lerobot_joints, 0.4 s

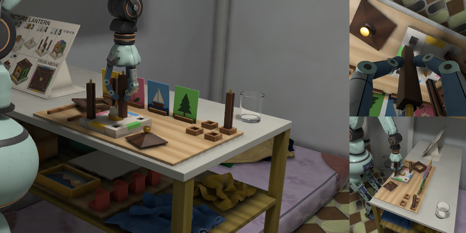R joints 7 18 123 2 31 -91, 377 -49 909, -1 0 -100, 14 99 0, 17, tips 0 -15 146, 16 9 146, -14 8 146. Torso joints 274. Base. Camera -636 -1018 1298, 76 58 -30, 62 -78 4
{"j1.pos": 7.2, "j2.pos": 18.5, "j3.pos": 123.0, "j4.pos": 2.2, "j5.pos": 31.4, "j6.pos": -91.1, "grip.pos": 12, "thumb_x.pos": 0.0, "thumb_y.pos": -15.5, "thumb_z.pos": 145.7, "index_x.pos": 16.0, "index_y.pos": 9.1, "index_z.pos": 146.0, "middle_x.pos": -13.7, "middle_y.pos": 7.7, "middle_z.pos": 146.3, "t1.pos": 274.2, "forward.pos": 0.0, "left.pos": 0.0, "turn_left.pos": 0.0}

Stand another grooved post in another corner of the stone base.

{"j1.pos": 5.9, "j2.pos": 18.9, "j3.pos": 126.6, "j4.pos": 2.1, "j5.pos": 27.3, "j6.pos": -94.3, "grip.pos": 2, "thumb_x.pos": 0.0, "thumb_y.pos": -6.4, "thumb_z.pos": 141.2, "index_x.pos": 3.0, "index_y.pos": 1.9, "index_z.pos": 139.0, "middle_x.pos": 0.0, "middle_y.pos": 0.9, "middle_z.pos": 139.1, "t1.pos": 274.2, "forward.pos": 0.0, "left.pos": 0.0, "turn_left.pos": 0.0}
